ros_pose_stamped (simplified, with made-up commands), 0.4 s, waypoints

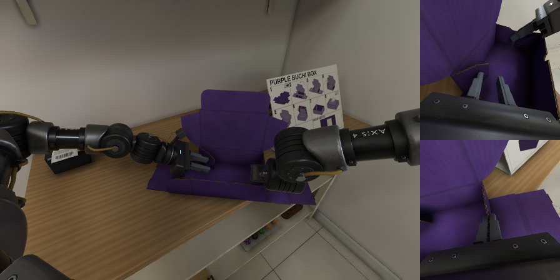R 590 36 44, 67 20 -72, 29 -96 0, 2. L 552 233 44, 50 -70 -51, -85 -50 -15, 30. Base. Head 23 37. Camera 130 34 505, 73 31 -61, 39 -92 0
right_pose: {position: {x: 0.5905, y: 0.0356, z: 0.0440}, orientation: {x: -0.917, y: -0.135, z: -0.371, w: 0.054}}
right_gripper: {position: 0.0024}
left_pose: {position: {x: 0.5520, y: 0.2325, z: 0.0439}, orientation: {x: 0.736, y: -0.462, z: 0.459, w: 0.188}}
left_gripper: {position: 0.0304}
base: {forward: 0.0000, left: 0.0000, turn_left: 0.000}
head: {pan: 0.403, tilt: 0.650}

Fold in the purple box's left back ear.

right_pose: {position: {x: 0.5908, y: 0.0358, z: 0.0428}, orientation: {x: -0.917, y: -0.135, z: -0.372, w: 0.053}}
right_gripper: {position: 0.0000}
left_pose: {position: {x: 0.5723, y: 0.2315, z: 0.0436}, orientation: {x: 0.741, y: -0.448, z: 0.472, w: 0.164}}
